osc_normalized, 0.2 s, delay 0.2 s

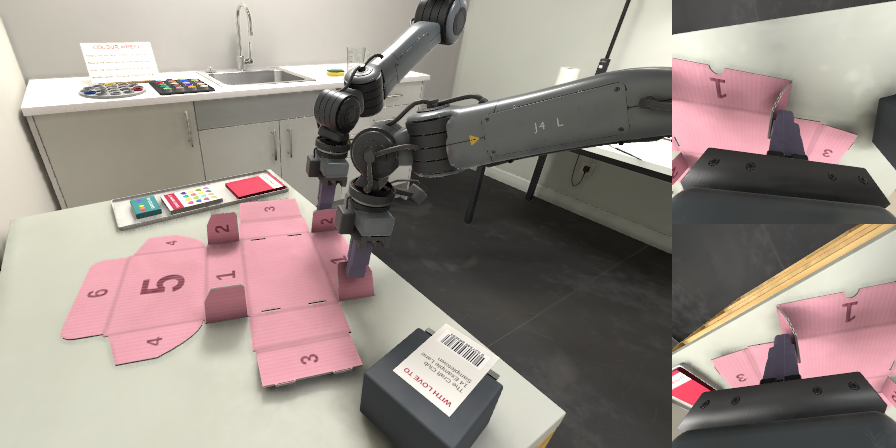R 238 -146 62, 10 0 -99, -5 100 0, 0. L 226 71 62, 11 1 -99, -5 100 0, 0. Base. Camera 379 541 441, -21 -83 -51, -98 22 4

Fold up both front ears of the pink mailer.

[-0.002, 0.057, -0.101, 0.000, 0.000, 0.000, 0.99, 0.007, -0.059, -0.099, 0.000, 0.000, 0.000, 1.00, 0.000, 0.000, 0.000]
